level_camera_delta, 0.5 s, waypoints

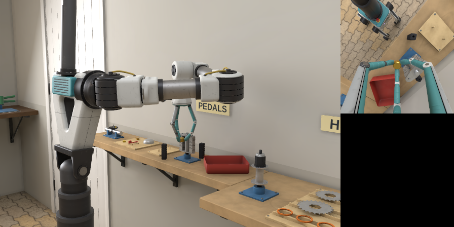R 48 359 1546, 0 100 1, 62 0 79, 21, tips 0 -17 199, 15 8 198, -15 8 199. Camera 469, 0 16 99, 100 0 0

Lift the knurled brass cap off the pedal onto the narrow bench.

R489593480499519500485t500508498i490495497m510494497
